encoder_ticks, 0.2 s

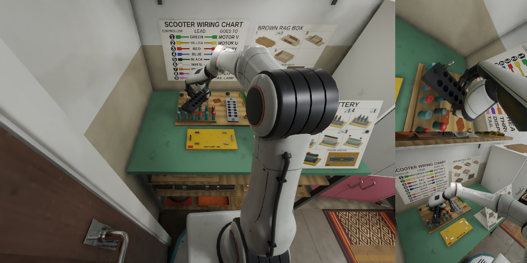R joints -3 17 93 21 43 -88, 725 107 126, 24 -16 -96, 59 81 1, 58, tips 22 26 176, 34 105 178, 9 106 177, -15 60 80, -31 59 72. Torso joints 371. Base. Camera 20 153 635, 66 -4 -75, -5 -100 0
2013,2244,3109,2289,2542,1046,58,22,26,176,34,105,178,9,106,177,-15,60,80,-31,59,72,371,0,0,2048

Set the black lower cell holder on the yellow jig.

1994,2148,3228,2180,2455,1302,43,24,58,169,32,88,174,8,91,173,-15,61,80,-31,59,72,371,0,0,2048
